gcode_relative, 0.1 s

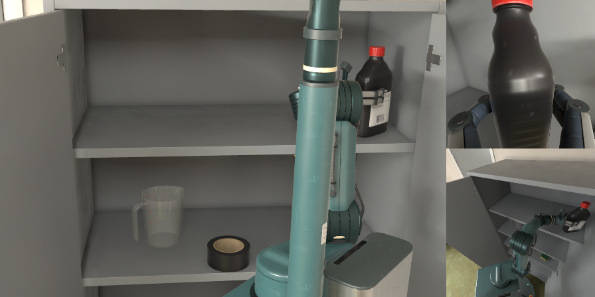R 178 -541 458, -27 -96 1, -96 27 0, 50, tips 0 -35 122, 10 30 123, -10 30 123. Camera -444 832 786, 59 -74 -32, -78 -63 2

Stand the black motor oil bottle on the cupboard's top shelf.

G91 G1 X0.4 Y0.2 Z0.2 A0.0 B0.0 C0.0 S46.8
M100 (thumb) 0.0 -7.6 1.0
M100 (index) 0.0 6.0 1.0
M100 (middle) 0.0 6.1 0.5
